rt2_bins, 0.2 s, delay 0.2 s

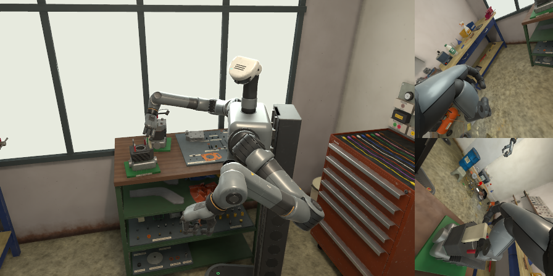R 576 -333 188, 33 14 -93, -23 97 7, 20, tips 17 21 108, 26 70 109, 6 45 64, -14 43 56. L 221 510 284, 0 0 -100, -98 19 0, 10, tips 18 -28 107, 26 -65 109, 6 -44 75, -13 -40 67. Camera 156 1247 957, 5 -90 -43, -100 -6 2

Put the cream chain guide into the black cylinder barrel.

0 127 128 115 128 128 128 244 128 128 128 128 128 128 128 128 128 128 128 128 128 128 128 128 128 128 228 128 128 128 128 128 128 128 128 128 128 128 128
